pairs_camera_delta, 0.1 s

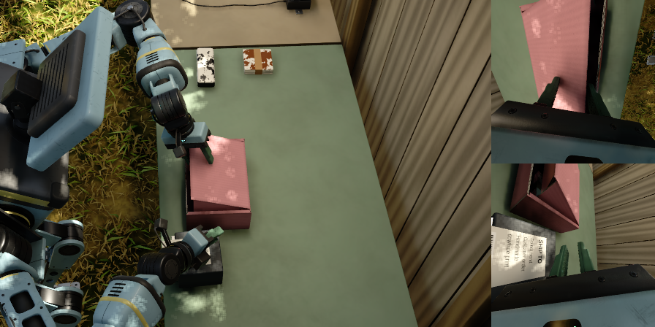R -74 173 1599, 54 -26 80, 49 -67 -55, 20. L -121 -11 1740, 30 60 74, -94 3 35, 50. Base. Camera 1541, 6 -58 -81

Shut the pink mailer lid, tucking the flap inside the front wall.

R: position x=+0 y=+0 z=+0 | L: position x=-17 y=+1 z=+7 rotation rx=+0.2 ry=-0.3 rz=+0.0 grip=+35 | base forward=+0 left=+0 turn_left=+0.0
